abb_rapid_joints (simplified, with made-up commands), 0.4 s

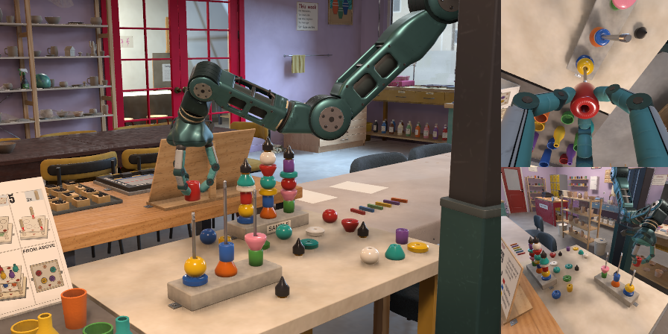R joints -72 39 76 -35 -93 -127, 305 482 264, 0 -1 -100, -98 -18 0, 28, tips 0 -22 151, 19 11 152, -20 11 152. Torso joints 803. Base. Camera -886 931 549, 88 -44 -19, -45 -89 -1
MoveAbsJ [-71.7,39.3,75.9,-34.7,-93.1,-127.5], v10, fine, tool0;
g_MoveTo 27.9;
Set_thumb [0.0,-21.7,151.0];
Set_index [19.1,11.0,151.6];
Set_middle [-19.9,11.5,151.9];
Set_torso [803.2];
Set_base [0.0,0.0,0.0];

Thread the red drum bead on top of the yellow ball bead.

MoveAbsJ [-72.0,38.0,75.0,-33.8,-90.5,-126.9], v40, fine, tool0;
g_MoveTo 13.4;
Set_thumb [0.0,6.3,134.2];
Set_index [-16.9,-8.0,124.6];
Set_middle [17.1,-10.5,121.9];
